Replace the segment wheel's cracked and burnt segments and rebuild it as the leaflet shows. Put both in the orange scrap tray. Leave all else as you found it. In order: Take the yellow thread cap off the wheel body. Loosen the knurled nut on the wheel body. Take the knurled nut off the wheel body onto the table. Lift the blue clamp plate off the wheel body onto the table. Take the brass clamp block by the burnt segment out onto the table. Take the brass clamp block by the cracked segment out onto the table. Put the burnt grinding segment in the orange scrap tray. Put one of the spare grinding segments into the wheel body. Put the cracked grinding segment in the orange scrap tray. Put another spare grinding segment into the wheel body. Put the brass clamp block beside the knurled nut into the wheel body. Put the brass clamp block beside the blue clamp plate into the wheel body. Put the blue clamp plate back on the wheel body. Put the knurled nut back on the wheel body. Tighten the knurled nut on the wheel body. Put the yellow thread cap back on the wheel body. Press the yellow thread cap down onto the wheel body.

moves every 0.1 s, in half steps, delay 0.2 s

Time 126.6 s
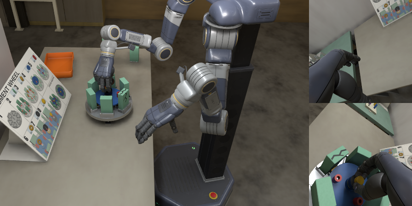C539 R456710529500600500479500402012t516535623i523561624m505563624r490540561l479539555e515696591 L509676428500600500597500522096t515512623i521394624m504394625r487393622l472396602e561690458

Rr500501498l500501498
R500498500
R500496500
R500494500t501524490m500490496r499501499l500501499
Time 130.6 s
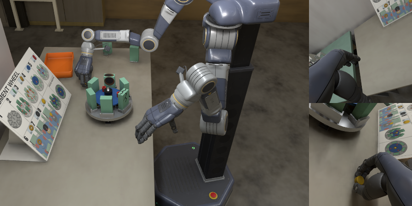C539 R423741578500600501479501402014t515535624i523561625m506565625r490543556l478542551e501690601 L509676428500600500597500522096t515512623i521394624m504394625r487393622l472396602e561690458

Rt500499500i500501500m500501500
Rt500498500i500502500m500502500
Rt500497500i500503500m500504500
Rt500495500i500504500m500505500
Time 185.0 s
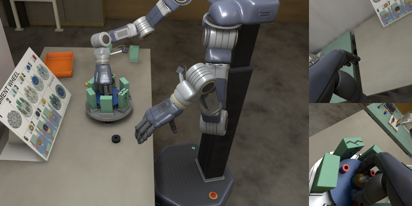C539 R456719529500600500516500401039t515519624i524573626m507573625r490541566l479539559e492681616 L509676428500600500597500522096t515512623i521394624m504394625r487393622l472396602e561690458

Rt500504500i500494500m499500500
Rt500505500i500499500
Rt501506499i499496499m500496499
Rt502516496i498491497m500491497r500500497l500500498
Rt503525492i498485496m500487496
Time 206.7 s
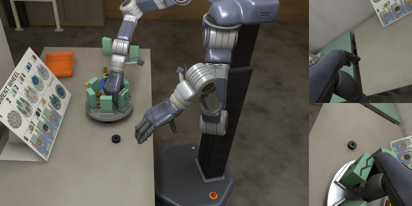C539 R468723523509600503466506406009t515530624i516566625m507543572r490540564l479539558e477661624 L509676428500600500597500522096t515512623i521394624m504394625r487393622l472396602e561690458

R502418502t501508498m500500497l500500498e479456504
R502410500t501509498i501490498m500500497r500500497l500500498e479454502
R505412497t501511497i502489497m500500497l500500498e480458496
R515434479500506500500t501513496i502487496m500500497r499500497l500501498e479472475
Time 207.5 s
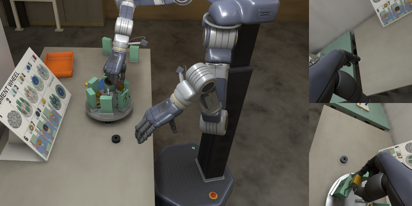C539 R472697516509600502458506410008t515531624i515565625m507543565r490540558l479540553e470648619 L509676428500600500597500522096t515512623i521394624m504394625r487393622l472396602e561690458

R548550429500528500500e506538403
R538570445500522500500e518544426
R527586461500516500500m500501499r499501499l500501499e525546448
R517596477498510502500e527546469
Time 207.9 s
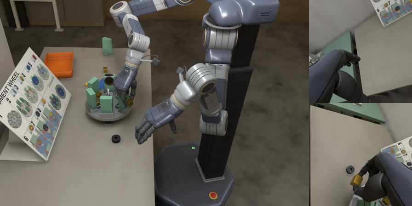C539 R483705498510600501439506421009t515531624i515565625m507544563r490541557l478541552e468654597 L509676428500600500597500522096t515512623i521394624m504394625r487393622l472396602e561690458

R511598488498506502500e528546484
R507594495500504500500e528542492
R504582499e523532497
R502556502e516522499
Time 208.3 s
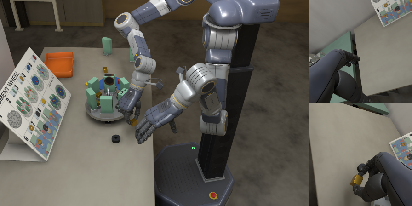C539 R486727493510600500434506425009t515531624i515565625m507545562r490542556l478542551e474664589 L509676428500600500597500522096t515512623i521394624m504394625r487393622l472396602e561690458

R501530504e508512502
R502512502
hold
R502498502
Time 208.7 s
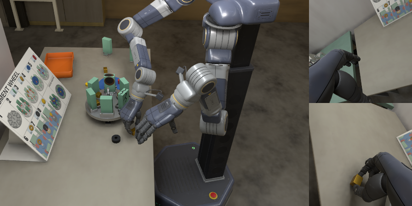C539 R486738493510600500433506426009t515531624i515565625m507545562r490542556l478542551e478670588 L509676428500600500597500522096t515512623i521394624m504394625r487393622l472396602e561690458

hold
Rt502512497i502489497r500501500
Rt501504499i501496499
Rt500499500i500501500r500499500
Rt500498500i500502500r500499500
Rt500497500i500503500
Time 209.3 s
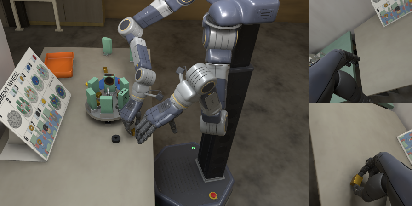C539 R486738493510600500433506426010t515531624i515565625m507545562r490543556l478542551e478670588 L509676428500600500597500522096t515512623i521394624m504394625r487393622l472396602e561690458

Rt500496500i500504500
Rt500494500i500504500m500499505r500500503l500498504
Rt500495500m500498507r500499503l500499503
Rt500496500m499499508r500499507l501498506
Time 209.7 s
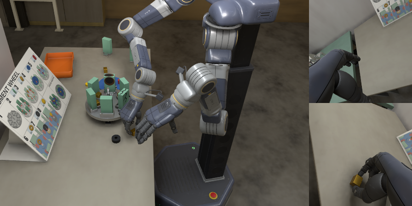C539 R486738493510600500433506426015t515527624i515569625m507545562r490542556l478542551e478670588 L509676428500600500597500522096t515512623i521394624m504394625r487393622l472396602e561690458

Rm499500506l501500503
Rm500500505r500500504l500500503
Rm500500502r500500502l500500502
R502496502m500500502r500500502
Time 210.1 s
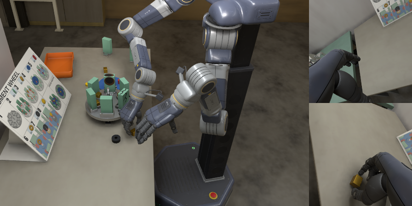C539 R486738493510600500433506426021t514522624i515572625m506544571r490540563l478540556e478670588 L509676428500600500597500522096t515512623i521394624m504394625r487393622l472396602e561690458

R502490502
R500482502r500500501l501500501
R500476502
R502474502
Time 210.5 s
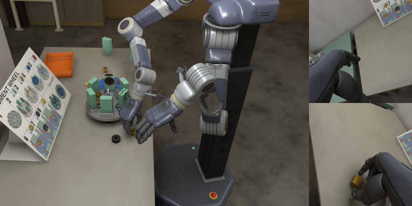C539 R486737493510600500434506426021t514522624i515572625m506543574r490540565l478540558e478670588 L509676428500600500597500522096t515512623i521394624m504394625r487393622l472396602e561690458

R502482502l500499501
R502494502
hold
hold
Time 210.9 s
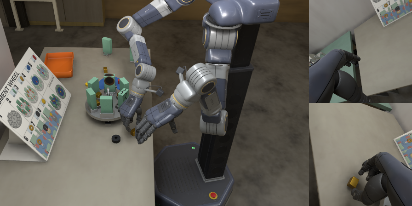C539 R486732493510600500433506426021t514522624i515572625m506543574r490540566l479539559e477668588 L509676428500600500597500522096t515512623i521394624m504394625r487393622l472396602e561690458

Ri500501500
Rt500496501i500505501m500500504
Rt500486502i501515502m499504521
Rt500475501i504525501m498525542
Rt501472498i506523499m497549544
Rt501480497i506517497m501556526
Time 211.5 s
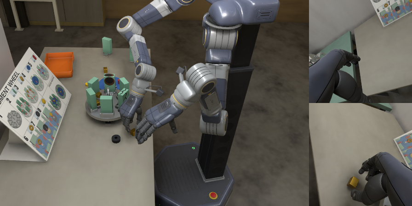C539 R486732493510600500433506426030t514516625i515579627m506543582r490540566l478539560e477668588 L509676428500600500597500522096t515512623i521394624m504394625r487393622l472396602e561690458

Ri505508498m502535507
Rm502518500
hold
R500494502t500504501i500496501m501495500
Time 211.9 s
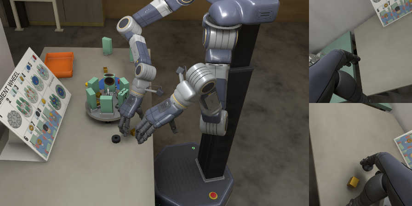C539 R486732493510600500433506426096t515489623i522604625m505600626r490540566l478539560e477668588 L509676428500600500597500522096t515512623i521394624m504394625r487393622l472396602e561690458

R499472504t500511501i500488501m500489500e489486502
R498446508498498502500t500514501i500487501m500489500e482474508
R491424521500492502500t500513500i500490500m500488500e475464523
R482410535500486500500t500512500i500490500m500488500e469452538
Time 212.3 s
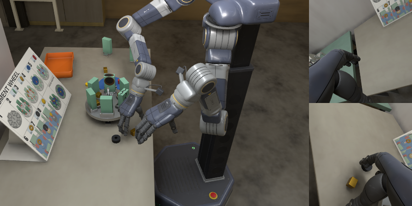C539 R486730493509600500434506426091t515493624i524599626m506599625r490540566l478539560e476667589 L509676428500600500597500522096t515512623i521394624m504394625r487393622l472396602e561690458

R475412552500480502500t500513500i500490500m500488500
R467422567502476502500t500506500i500490500m500490500
R463436578502472502500t500504500i500496500m500495500
R458448583499468504500t500503500i500496500m500497500e496442604
